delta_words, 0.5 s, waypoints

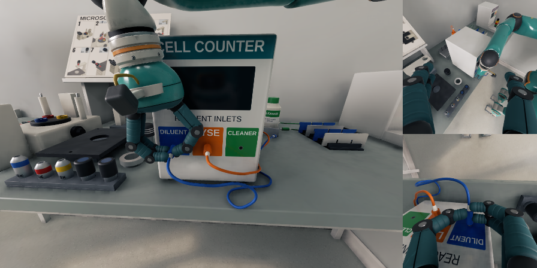R -52 121 225, 17 98 11, -99 17 2, 4, tips 0 -12 129, 12 7 130, -12 10 131. L -246 -216 201, 69 58 43, 53 0 -85, 126, tips 0 75 145, 12 -74 147, -12 -74 147. Base. Camera 199, 0 33 94, 100 0 0

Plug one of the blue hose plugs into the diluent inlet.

R right 2 up 1 away 18 tipaway 1 close 4t500525479i500479485m500476483 L down 1 away 2 tipaway 0
